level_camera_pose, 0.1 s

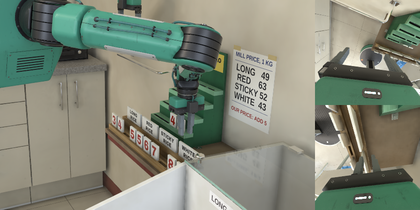R 107 546 1385, 0 100 0, 88 0 48, 24. L -113 275 1883, 0 100 0, 62 0 -78, 110. Base. Camera 675, 1 31 95, 100 -2 0
R527637596500600500588500548024 L472569721500600500562500422110 B500500500

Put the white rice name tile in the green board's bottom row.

R528638586500600500588500548024
